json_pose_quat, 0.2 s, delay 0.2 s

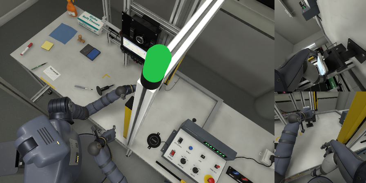R 281 138 151, -20 53 -82, 98 16 -14, 59, tips 15 -4 125, 15 97 126, 6 44 74, -10 40 66, -22 39 60. L 603 438 145, 65 73 -20, -75 66 -3, 58, tips 15 -10 124, 24 -79 125, 6 -87 126, -10 -43 56, -22 -41 51. Camera 345 -106 1317, 13 38 -92, 99 -15 8
{"right": {"position": [0.281, 0.138, 0.151], "rotation": [0.263, -0.635, -0.714, -0.138], "gripper": 0.059, "thumb": [0.015, -0.004, 0.125], "index": [0.015, 0.097, 0.126], "middle": [0.006, 0.044, 0.074], "ring": [-0.010, 0.040, 0.066], "little": [-0.022, 0.039, 0.060]}, "left": {"position": [0.603, 0.438, 0.145], "rotation": [0.581, -0.330, 0.701, 0.249], "gripper": 0.058, "thumb": [0.015, -0.010, 0.124], "index": [0.024, -0.079, 0.125], "middle": [0.006, -0.087, 0.126], "ring": [-0.010, -0.043, 0.056], "little": [-0.022, -0.041, 0.051]}}

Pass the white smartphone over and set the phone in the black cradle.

{"right": {"position": [0.281, 0.137, 0.151], "thumb": [0.015, -0.003, 0.125], "middle": [0.006, 0.044, 0.075], "little": [-0.021, 0.039, 0.060]}, "left": {"position": [0.606, 0.442, 0.140], "rotation": [0.596, -0.336, 0.682, 0.260], "gripper": 0.043, "thumb": [0.014, -0.030, 0.122], "index": [0.024, -0.074, 0.125], "middle": [0.005, -0.071, 0.123], "little": [-0.021, -0.041, 0.051]}}
